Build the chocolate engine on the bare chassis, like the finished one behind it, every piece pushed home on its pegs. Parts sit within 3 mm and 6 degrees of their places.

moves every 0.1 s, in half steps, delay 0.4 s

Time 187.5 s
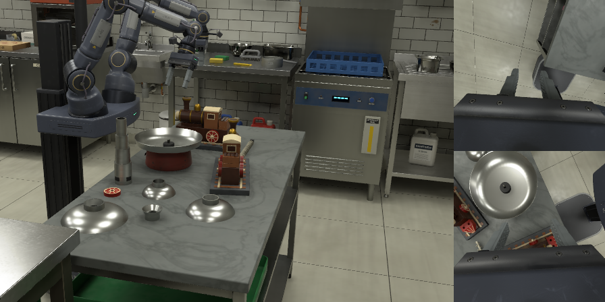C518 R449599744476591465418501558076e391518747 L468600887500600500493500400038e395515878

R462492389525528469500
R465490392522528469500
R464490388521528467500
R465490390519528466500
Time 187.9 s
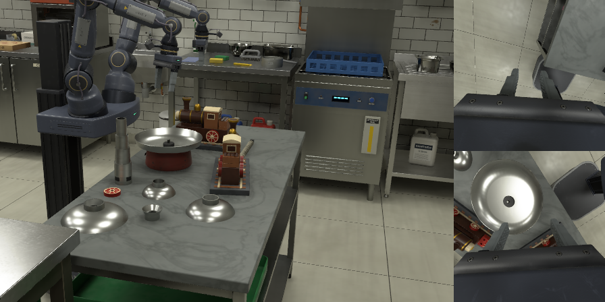C518 R440598720490599490432500574076e372514731 L468600887500600500493500400038e395515878

R464488386518528464500
R464486386515528463500
R466486385512528462500
R465486383512528462500
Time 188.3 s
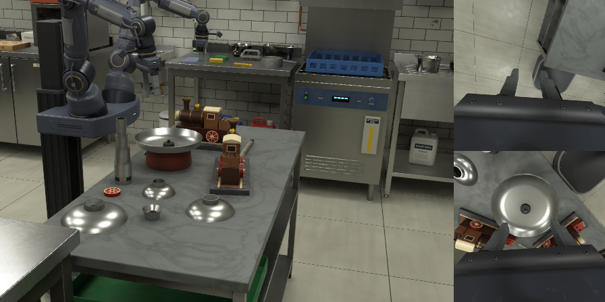C518 R433596696514599508450500586076e358514725 L468600886500600500493500400038e395515878

R466488385510528461500
R465490383507528461500
R464496386505528462500
R465522392503526462500e518544433
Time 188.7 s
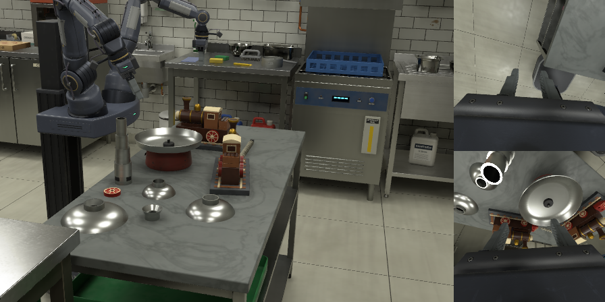C518 R425594671543589513470500595076e356515722 L468600886500600500493500400038e395515878

R470552405501524466500
R480584434500516478500
R490608462500510487500
R496618488
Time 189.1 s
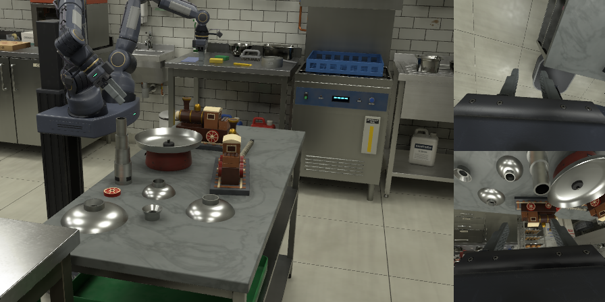C518 R418592645568573507490500600076e363521712 L468600886500600500493500400038e395515878

R497624499
R500624504
R499622503
R499620503
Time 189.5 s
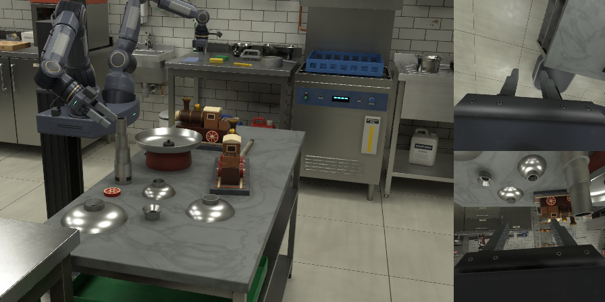C518 R413609630580560498502500600076e366533697 L468600886500600500493500400038e395515878

R498610501
R499586503e511562470
R499554503e509542482
R499526503e504520491
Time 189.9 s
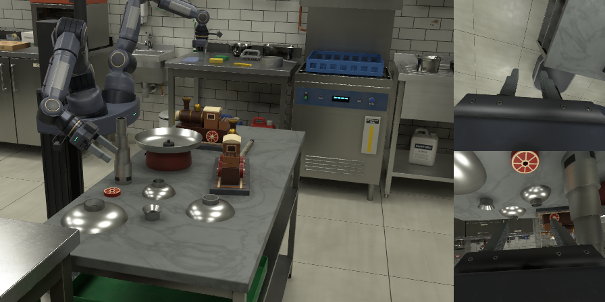C518 R413636629581559498503500600076e369546686 L468600886500600500493500400038e395515878

R498506501e501506497
Re502502499
hold
R499498503
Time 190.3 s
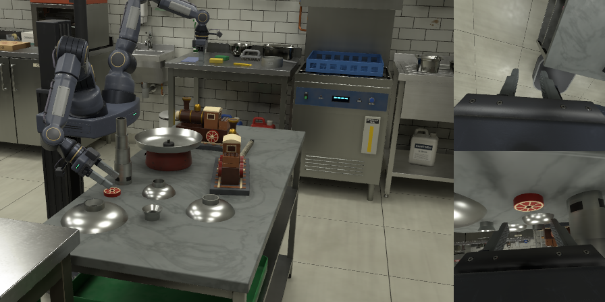C518 R413655629581559498503499600076e371559679 L468600886500600500493500400038e395515878

R497508504
R497520504499500498500
R499526503
R499524503500500500460
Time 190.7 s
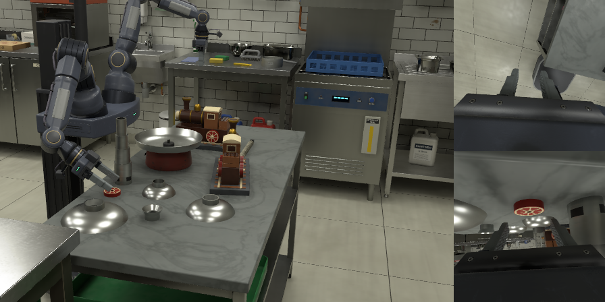C518 R413656629581559498503500600076e371560679 L468600886500600500493500400038e395515878

R499516503500500500460
R498504501500500500460
hold
R498498501500500500460
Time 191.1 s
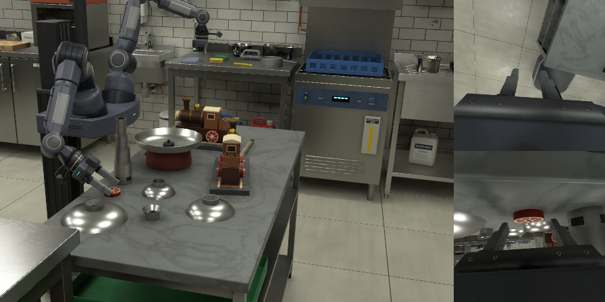C518 R413661630581559498503500600076e371563678 L468600886500600500493500400038e395515878

R498498501500500500460
R499498503500500500490
R499498503499500498490
R499498503499500498490
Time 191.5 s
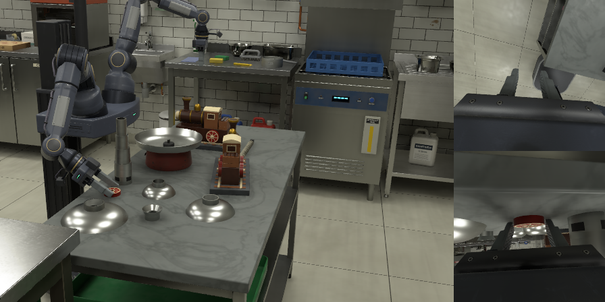C518 R413662630581559498503500600053e371565677 L468600886500600500493500400038e395515878

hold
hold
hold
hold
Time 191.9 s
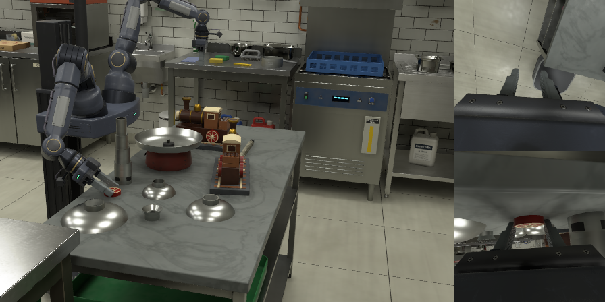C518 R413662630581558498503500600051e371565677 L468600886500600500493500400038e395515878

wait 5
R499478503
R499454503
R499422503
R498398501
R498382501
R499374503500500500500
R499372503
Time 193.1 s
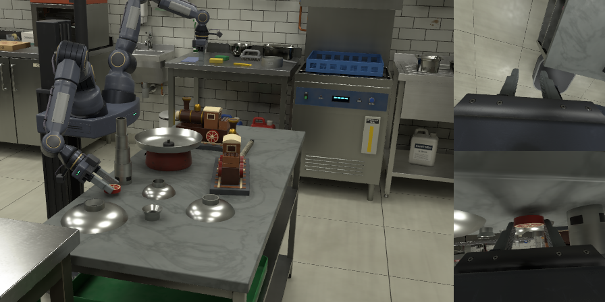C518 R413658630581558497503500600051e370561678 L468600886500600500493500400038e395515878

R499374503
R500374504e490440552
R503376510499498503500
R515386530500494509500
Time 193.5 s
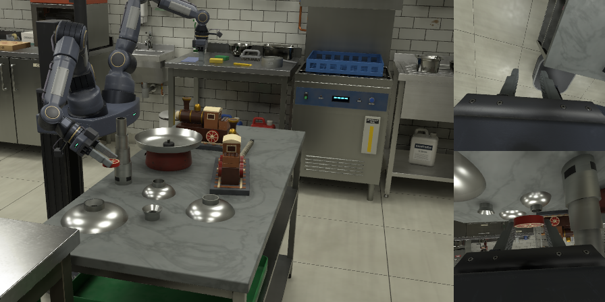C518 R413634630581558497504500600051e368545687 L468600886500600500493500400038e395515878

R526402556498490514500
R538438584497484521500
R547472602496480527500
R552500611493480530500
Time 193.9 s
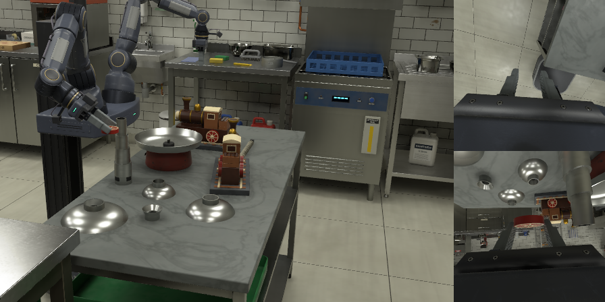C518 R413607631581559497503500600051e365531699 L468600886500600500493500400038e395515878

R552512612491480531500
R551516613490478530500
R552516611488476529500
R551516609488478529500
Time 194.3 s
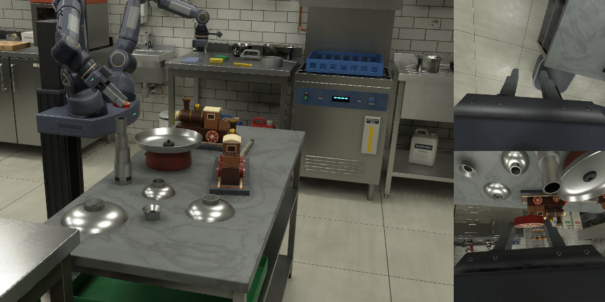C518 R421593647570571504492502600051e361520714 L468600886500600500493500400038e395515878

R551516609485478528500
R550516607484478526500
R550516607484478526500
R552516606482478527500
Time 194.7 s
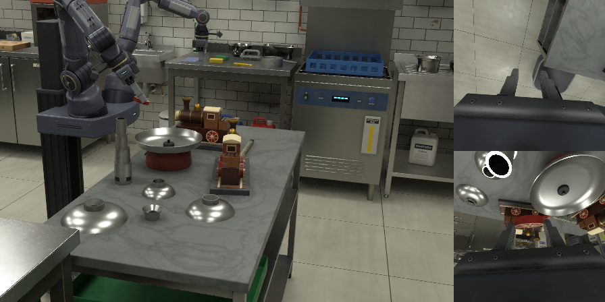C518 R433597671552585508475506597051e357515722 L468600886500600500493500400038e395515878

R551514604481478525500
R553512605480476522500
R552512603479476520500
R553514605477476521500
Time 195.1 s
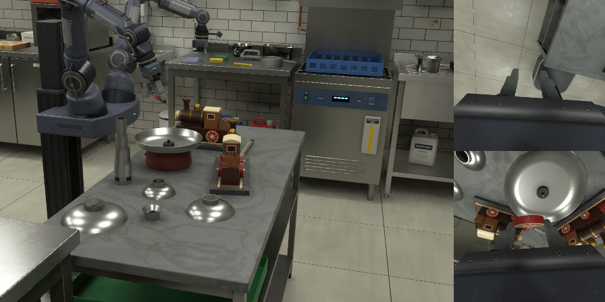C518 R445600695532595504458510590051e361514725 L468600886500600500493500400038e395515878

R552512602477478521500
R554512603476476519500
R554512603475474517500
R554512603474474515500
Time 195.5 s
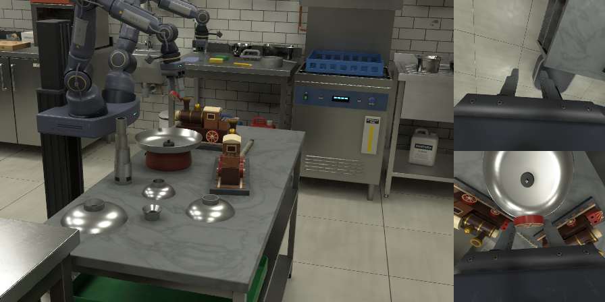C518 R457604718515599493441515579051e376515732 L468600886500600500493500400038e395515878

R556512602473474514500
R557510603471474514500
R555510600472474512500
R557520599472474512500
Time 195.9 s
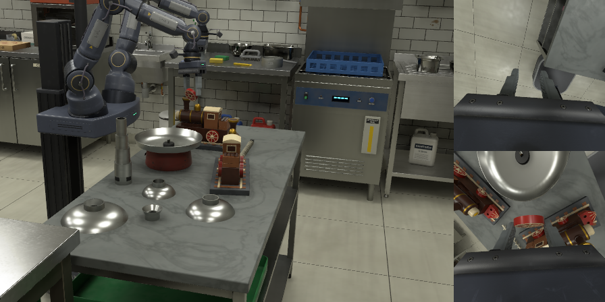C518 R469606740503597476425518564051e395520746 L468600887500600500493500400038e394515878

R554534594471476510500
R548560581477478507500
R538582562482482505500
R523606537489488501500
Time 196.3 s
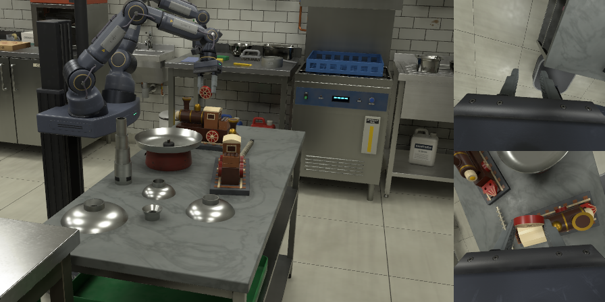C518 R482609762499590457413520544051e410532767 L468600887500600500493500400038e394515878

R509616513496496500500
R500618500
R498612496
R495584491e516542496
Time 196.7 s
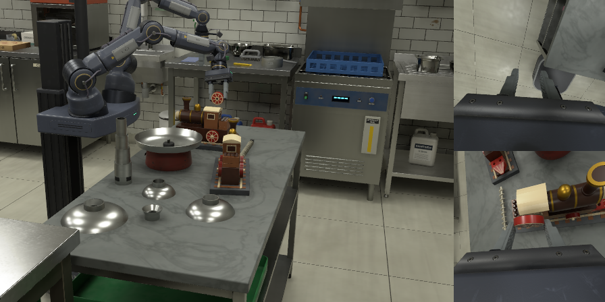C518 R492621781501581441405520526051e421554785 L468600887500600500493500400038e394515878

R495554485
R496524488
hold
R497498499
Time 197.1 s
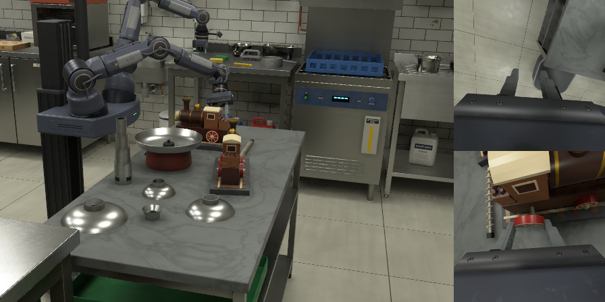C518 R494646782502579439405520523051e426569789 L468600887500600500493500400038e394515878

hold
hold
hold
R498498496
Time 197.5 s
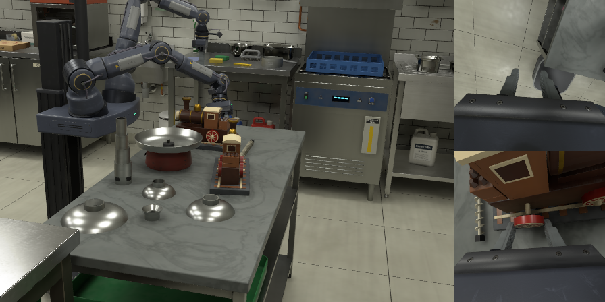C518 R493654781502580440405521524051e427572788 L468600887500600500493500400038e394514878

R497498495
hold
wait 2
R496498496
R495498491498498501500
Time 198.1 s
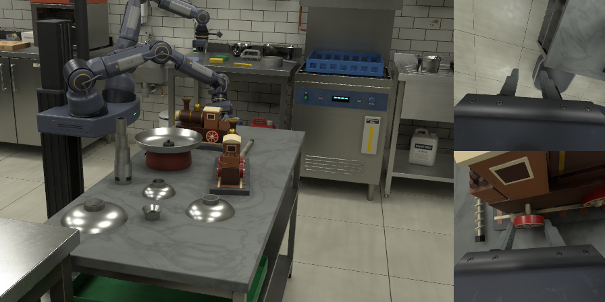C518 R493654780502580440405521524051e427571788 L468600887500600500493500400038e394514878

R495498487
R493498486
R495498489
hold
hold
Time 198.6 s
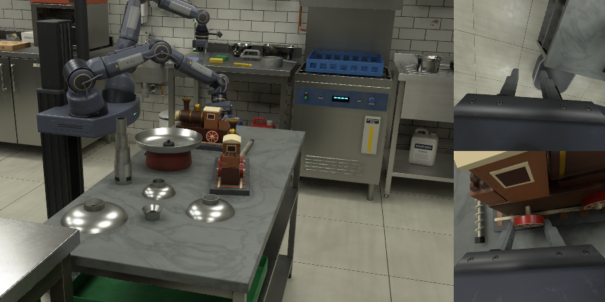C518 R493654779503579439405520523051e427570788 L468600887500600500493500400038e394514878

R497498499
hold
R495498491
R495498485
R493498481
R493498481499500498514
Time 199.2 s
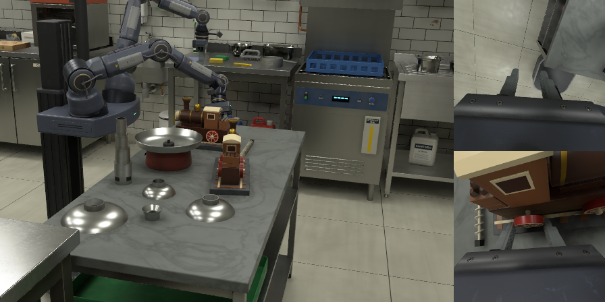C518 R492654777502579439405520523051e427569787 L468600887500600500493500400038e394514878

R495498487
hold
hold
hold
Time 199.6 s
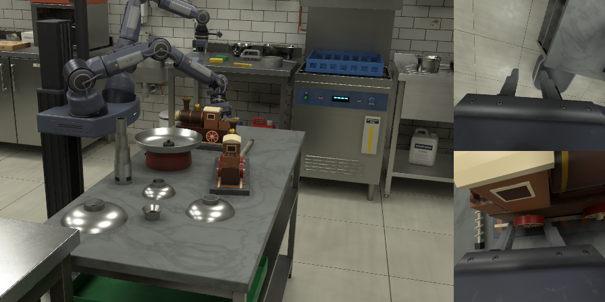C518 R492654775503579439405520523051e427567786 L468600887500600500493500400038e394514878

hold
hold
hold
hold
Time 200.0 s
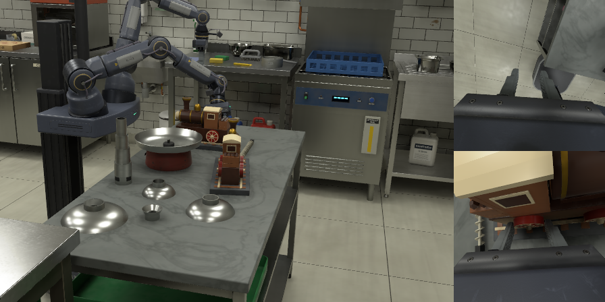C518 R491654774503579439405521522062e427566786 L468600887500600500493500400038e394514878

hold
hold
hold
hold
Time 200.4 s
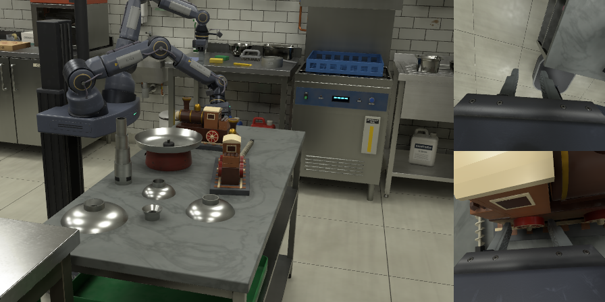C518 R491654774503579439405521522065e427566786 L468600887500600500493500400038e394514878

R500486513
R504470525
R504440521
R501410511
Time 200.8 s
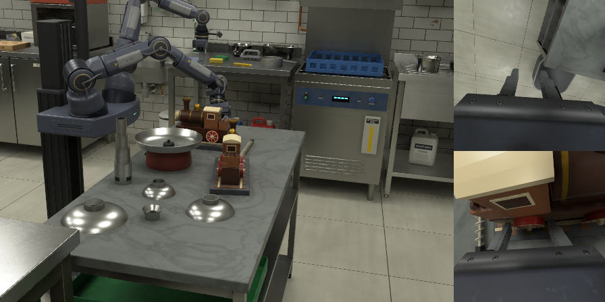C518 R491654774503579439405521522065e427566786 L468600887500600500493500400038e394514878

R499390503
R496382496503498501500
R486386480504490500500
R474396466507480501500
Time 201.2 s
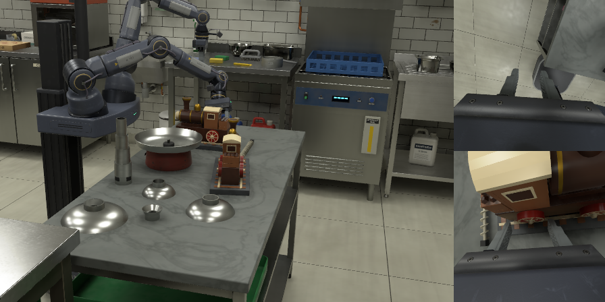C518 R492647777503579439405521522065e426565787 L468600887500600500493500400038e394514878

R460414444513468503500e437386424
R448436428517458503500e423384396
R438462417521450505500e414400384
R432476414522446509500e411420377
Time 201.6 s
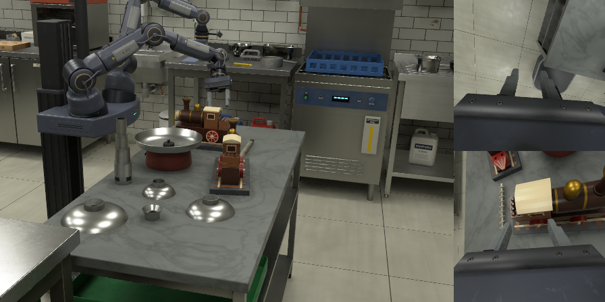C518 R492623777505580441404521520065e420550784 L468600887500600500493500400038e394514878

R430484415520446512500
R426486412518444513500
R425486410517442516500
R425486410516442519500
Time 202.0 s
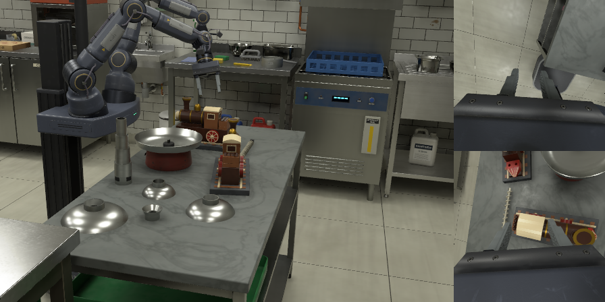C518 R481609762520587455402518492065e403525763 L468600887500600500493500400038e394515878

R425486410514442520500
R424486413511444521500
R423486409507442523500
R424486413505442522500
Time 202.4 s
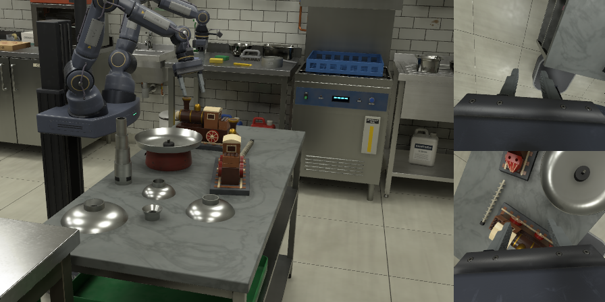C518 R466606744525594477412513454065e383516739 L468600887500600500493500400038e395515878

R425486410505442522500
R431486416502446521500
R445490436499458516500
R463492458497472513500
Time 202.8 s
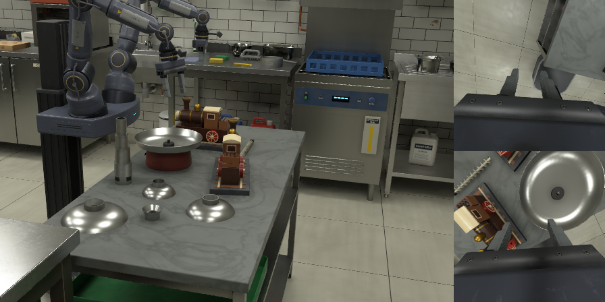C518 R450603724516598495437506422065e368515726 L468600887500600500493500400038e395515878

R480496479499486507500
hold
hold
hold
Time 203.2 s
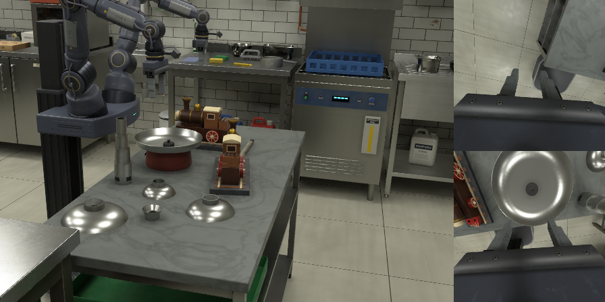C518 R436600707503600501470502405065e362515723 L468600886500600500493500400038e395515878

hold
hold
R499500503
hold
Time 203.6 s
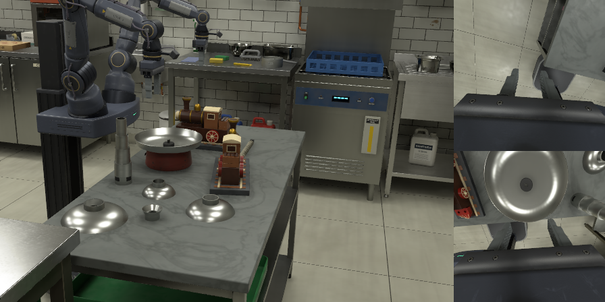C518 R434600704500600501476501403065e362516722 L468600886500600500493500400038e395515878

hold
hold
hold
hold
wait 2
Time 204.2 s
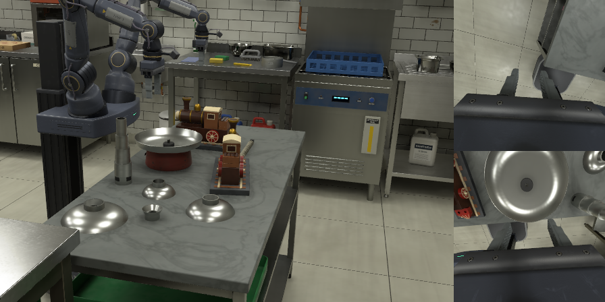C518 R434600705500600501476501403065e362516722 L468600887500600500493500400038e395515878

hold
hold
hold
hold
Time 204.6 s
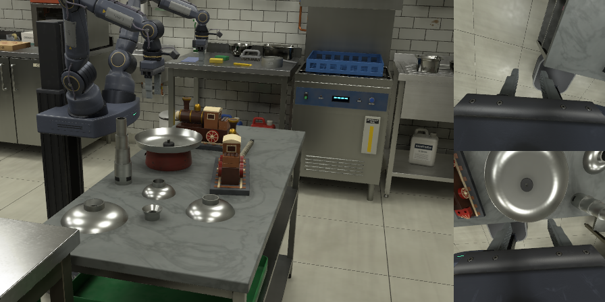C518 R434600705500600501476501403065e362516722 L468600887500600500493500400038e395515878

hold
hold
hold
hold
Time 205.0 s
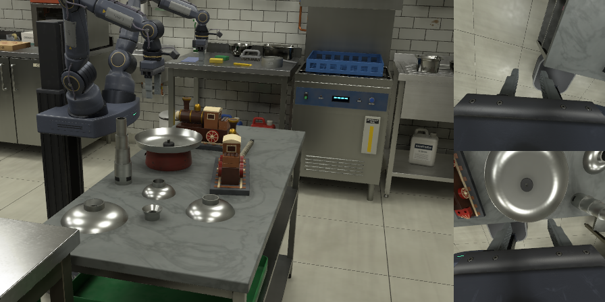C518 R434600705500600501476501403065e362516722 L468600887500600500493500400038e395515878

done
